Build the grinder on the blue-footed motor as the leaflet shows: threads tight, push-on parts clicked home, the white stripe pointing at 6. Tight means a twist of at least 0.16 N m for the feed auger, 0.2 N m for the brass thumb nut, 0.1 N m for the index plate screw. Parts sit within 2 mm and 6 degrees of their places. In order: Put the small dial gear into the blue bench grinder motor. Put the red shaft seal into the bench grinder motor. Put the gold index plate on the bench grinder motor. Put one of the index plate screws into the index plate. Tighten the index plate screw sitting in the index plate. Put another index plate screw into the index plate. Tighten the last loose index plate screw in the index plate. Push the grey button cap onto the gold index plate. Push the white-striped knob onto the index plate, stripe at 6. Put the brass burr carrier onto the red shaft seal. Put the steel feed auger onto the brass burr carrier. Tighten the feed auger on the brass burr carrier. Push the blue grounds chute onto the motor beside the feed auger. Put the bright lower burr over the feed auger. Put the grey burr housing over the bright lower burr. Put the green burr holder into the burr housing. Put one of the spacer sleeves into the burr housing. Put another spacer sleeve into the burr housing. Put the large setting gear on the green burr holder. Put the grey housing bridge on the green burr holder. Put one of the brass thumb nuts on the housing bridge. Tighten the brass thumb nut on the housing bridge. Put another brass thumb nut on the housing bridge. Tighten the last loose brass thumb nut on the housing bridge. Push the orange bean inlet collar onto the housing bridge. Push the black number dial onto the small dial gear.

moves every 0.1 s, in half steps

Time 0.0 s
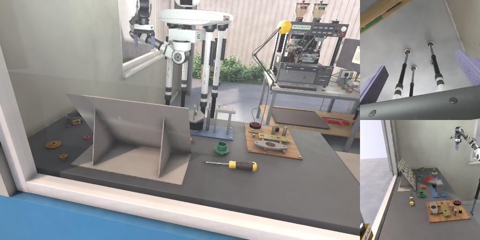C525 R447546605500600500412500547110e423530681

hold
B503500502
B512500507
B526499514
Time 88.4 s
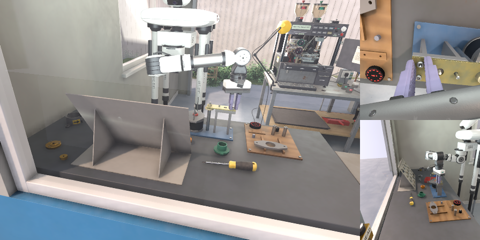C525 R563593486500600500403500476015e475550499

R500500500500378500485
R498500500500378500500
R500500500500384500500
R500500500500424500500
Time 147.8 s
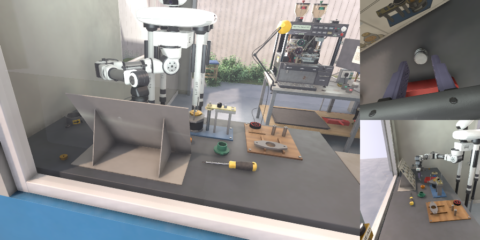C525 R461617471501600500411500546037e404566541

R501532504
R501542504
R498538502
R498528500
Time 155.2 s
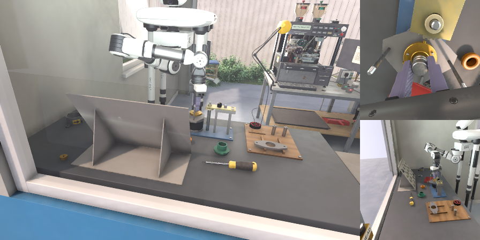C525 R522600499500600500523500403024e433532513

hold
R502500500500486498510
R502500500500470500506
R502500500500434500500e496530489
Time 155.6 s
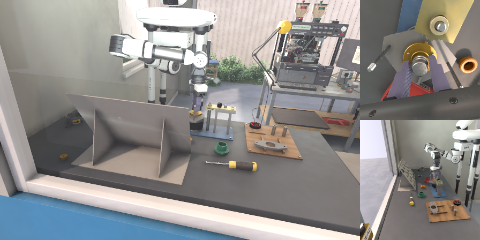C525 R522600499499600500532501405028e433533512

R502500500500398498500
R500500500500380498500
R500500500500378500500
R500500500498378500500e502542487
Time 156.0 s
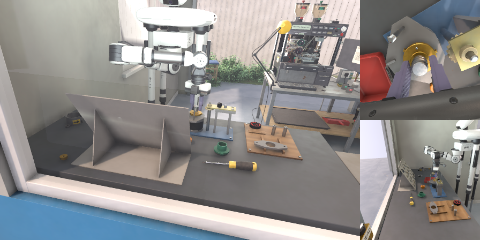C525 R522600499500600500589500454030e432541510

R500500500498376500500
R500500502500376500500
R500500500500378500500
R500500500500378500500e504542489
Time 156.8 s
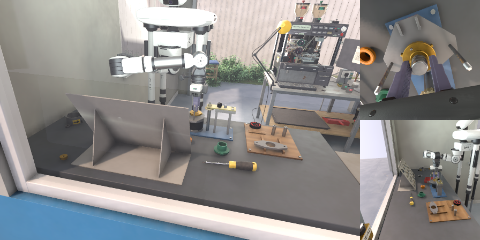C525 R522600499500600500520500598030e433554506

R498500500500378500500
R500500500500376500500e502500500
R500500500500376500500e498490502
R500500500500378500500
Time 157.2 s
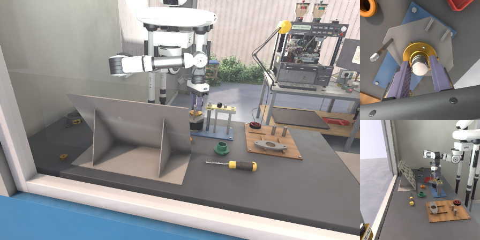C525 R522600499500600500447500585030e432553507

R500500500500378500500e502500500
R500500498500378500500e498490502
R498500500498378500500
R500500500500376500500e500500500
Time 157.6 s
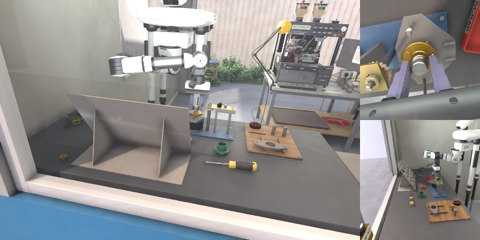C525 R522600499501600500400501504030e432554507

R500500500500376500500e504496499
R500500500500378502500
R500502502500378500478
R500500500500378500500
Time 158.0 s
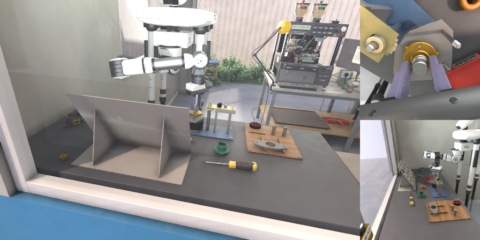C525 R522600499500600500425500434030e433556506

R500500500500384500500
R500500500498424500500
hold
hold
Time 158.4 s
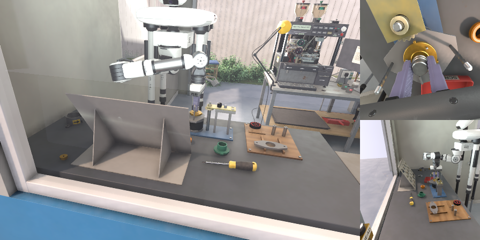C525 R522600499500600500471500404024e433560505

R500500500500500500500
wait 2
R500500500500550500500
R500500500500598500500
R500500500500622500500
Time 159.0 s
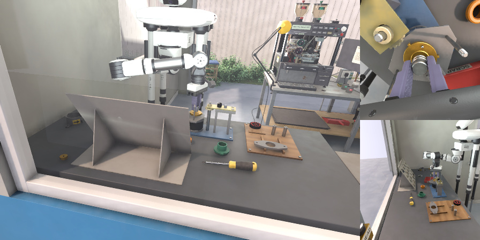C525 R522600499500600500433500426024e433557506

R500500500500624500500
R500500500500626500500
R500500500500626500500
R500500500500624500500
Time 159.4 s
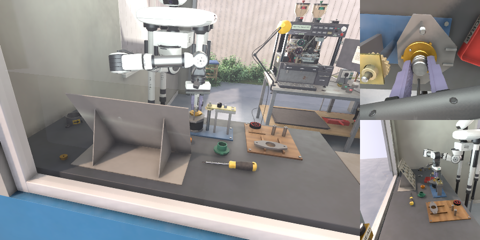C525 R522600499500600500400500504024e432550507

R500500500500624500500
R500500500500626500500
R500500500500626500500
R500500500500624500500
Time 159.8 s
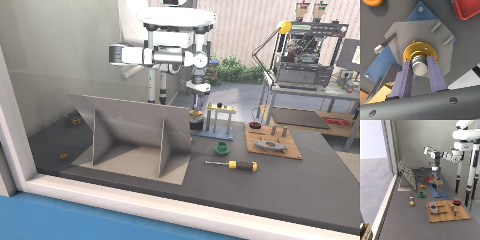C525 R522600499500600500440500580024e432542509

R500500500500624500500
R500500500500626498500
R500500500500626498500e500478510
R500500500500624500500e500496502
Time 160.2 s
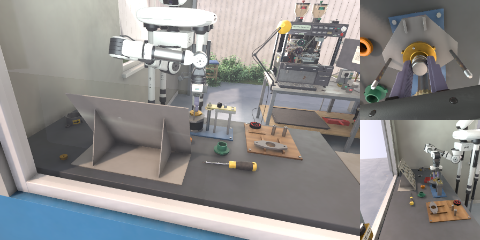C525 R522600499500600500523500597024e432535512

R500500500500624500500e500496502
R500500500500626500500e500504498
R500500500500626500500
R500500500500624500500e500504498
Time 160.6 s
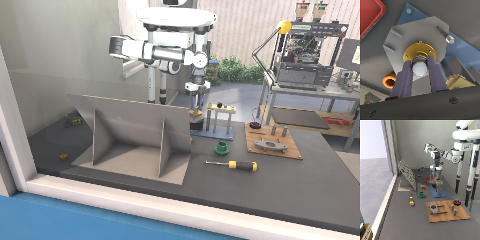C525 R522600499500600500590500544024e433534512

R500500502500624500500e500498500
R500500502500624500500e497514494
R500500502500626500500
R500500502500626498500e498506500
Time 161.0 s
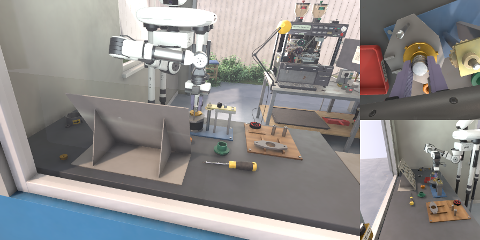C525 R522600499500600500591500458024e433534512

R500500502500626498500e498500502
R500500500502624498500
R502500502502616498500e504468511
R502500500500576500500
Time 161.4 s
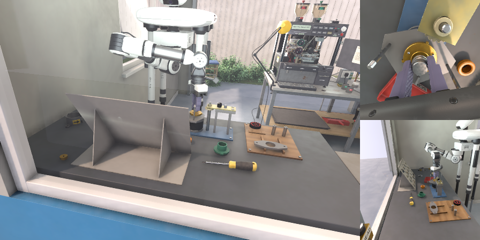C525 R522600499500600500538500408024e433531513

R502500500500532500500
hold
hold
R502500500500486500510
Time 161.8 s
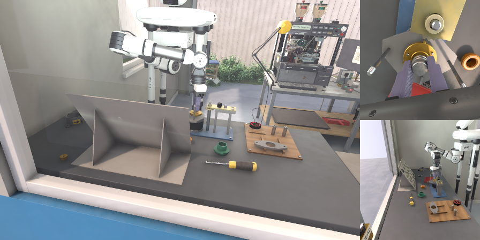C525 R522600499500600500525500403024e433529514

R502500500500468500506
R502500500500432500500
R502500500500400500500
R500500500500382500500e491548485
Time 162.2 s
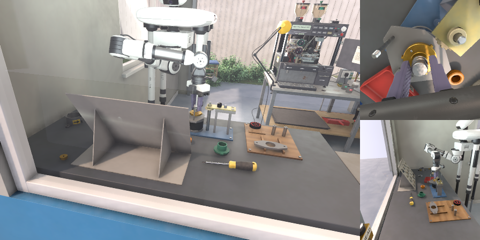C525 R522600499500600500570500429030e433534512

R500500500500378500500
R500500500500376500500
R500500500500376500500e499546486
R500500500500378500500
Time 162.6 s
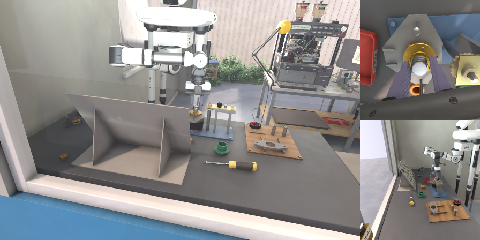C525 R522600499500600500600500508030e432543509

R500500500500378500500
R500500500498378500500
R500500500498378500500
R498502500500378500500e504542491
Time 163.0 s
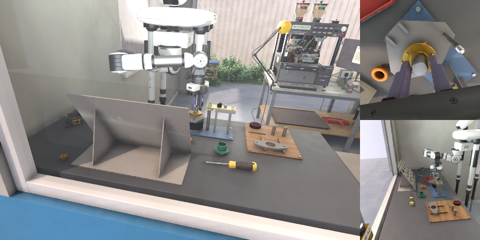C525 R522600499500600500559500581030e432550507

R500502500500378500500
R500500500500378500500e504510497
R500500500500378500500e500490502
R500500500500378500500
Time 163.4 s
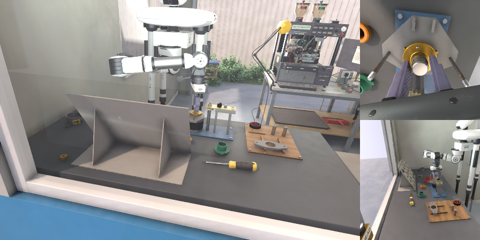C525 R522600499500600500477500597030e432554506

R500500500500376500500e500500500
R500500500500376500500e498488502
R498500500498378500500
R500500502500378500500
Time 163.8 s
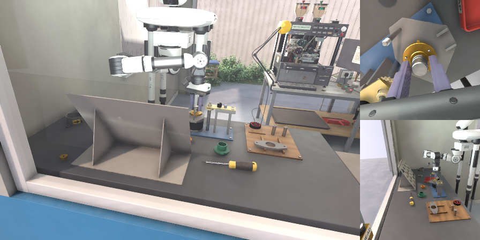C525 R522600499500600500416500555030e432554507

R500500500500378500500e502500500
R500500500500378500500
R500500500500378500500e504508497
R500500500500376500500e500488502
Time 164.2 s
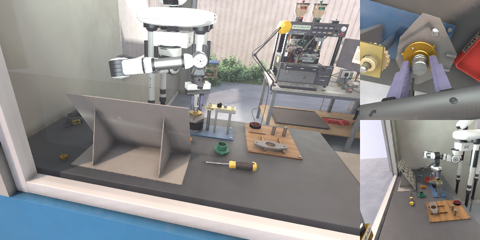C525 R522600499500600500408500462030e433556506

R500500498498378500478
R500500500498378500500
R502500502500386500500
R500500500500426500500
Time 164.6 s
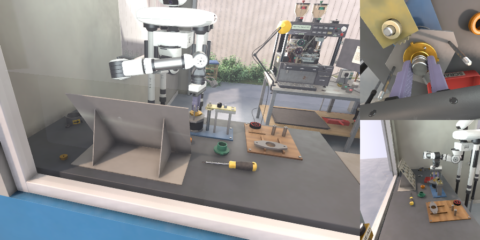C525 R522600499500600500464500407025e433557506

R500500500500470500500
R500500500500494500500
hold
hold
hold
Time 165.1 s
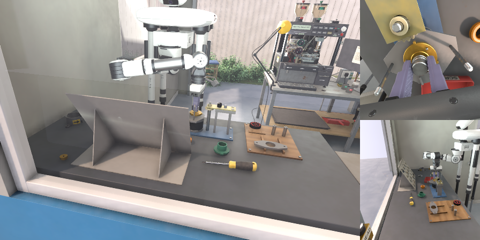C525 R522600499500600500470500405024e433558506

R500500500500550500500
R500500500500598500500
R500500500500622500500
R500500500500624500500
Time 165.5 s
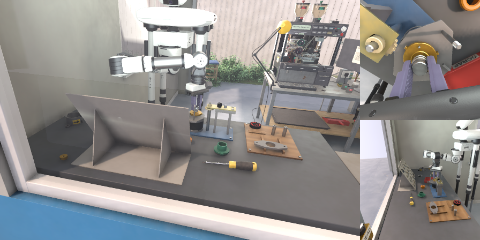C525 R522600499500600500418500442024e432554507

R500500500500626500500
R500500500500626500500
R500500500500624500500
R500500500500624500500
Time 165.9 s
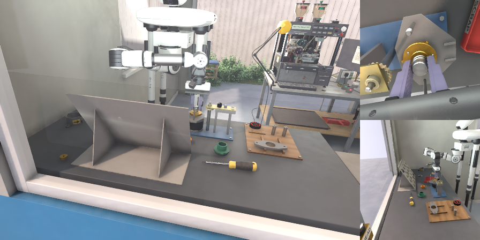C525 R522600499500600500404500526024e432546508

R500500500500624498500
R500500500500626498500
R500500500500626500500
R500500500500626500500
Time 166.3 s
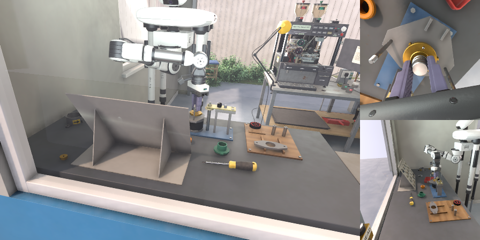C525 R522600499499600500459500591024e432538511

R500500500500624498500e500482508
R500500500500624498500e499488506
R500500500500624498500e498504500
R500500500500626500500e500504498
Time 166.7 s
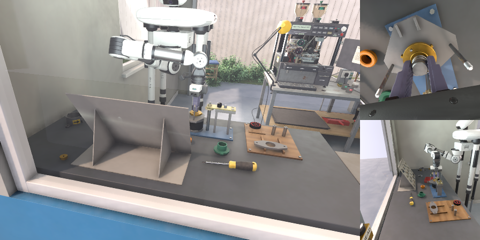C525 R522600499500600500544500590024e433534512

R500500500500626500500e500504498
R500500500500626500500e500500500
R500500500500624500500e500494502
R500500500500624500500e500504498
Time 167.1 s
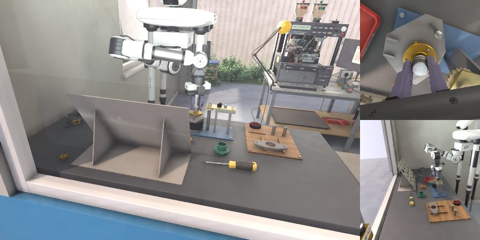C525 R522600499500600500597500523024e433534512

R500500500500624500500
R500500500500626498500e498504500
R500500500500626498500e498498502
R500500500500624498500e498504500
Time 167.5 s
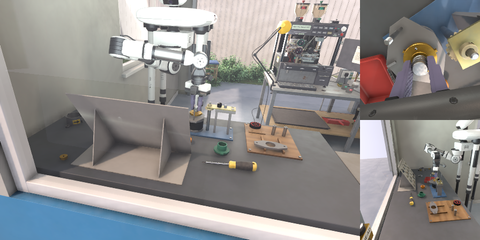C525 R522600499500600500579500439024e433534512

R500500500500624498500e500500502
R500500500500618500500
R500500500500578500500
hold
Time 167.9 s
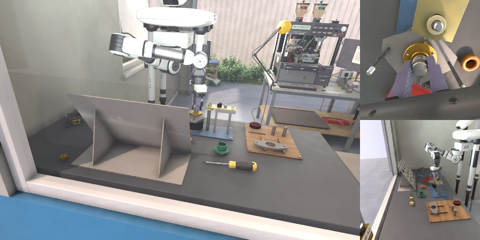C525 R522601499500600500527500404024e433531513

hold
hold
R500500500500488498510
R500500500500470500506
